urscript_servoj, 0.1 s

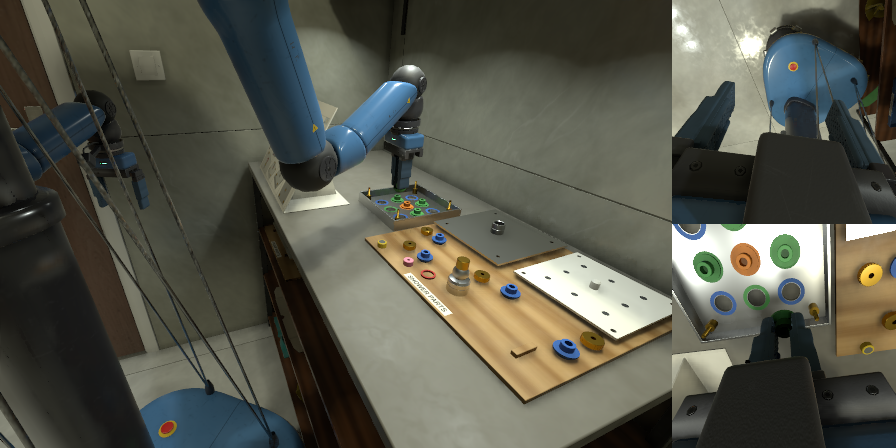R joints 22 15 102 -1 -114 26, 485 -385 102, 3 -2 -100, -75 -66 -1, 17. L joints 15 -30 135 0 -105 -1, 242 260 46, 0 0 -100, 25 -97 0, 94. Torso joints 743. Base. Camera -293 -485 377, 84 29 -46, 33 -94 1
servoj([0.3917, 0.2632, 1.7723, -0.0092, -1.9971, 0.4517]) # right
rq_move(210) # right
servoj([0.2649, -0.5184, 2.3491, -0.0026, -1.8328, -0.0160]) # left
rq_move(0) # left
set_torso([0.743])
set_base([0.000, 0.000, 0.0000])

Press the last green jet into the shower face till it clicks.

servoj([0.3372, 0.3237, 1.6470, -0.0028, -1.9692, 0.5106]) # right
rq_move(255) # right
servoj([0.2661, -0.5204, 2.3508, -0.0022, -1.8321, -0.0171]) # left
set_base([0.000, 0.000, -0.0001])
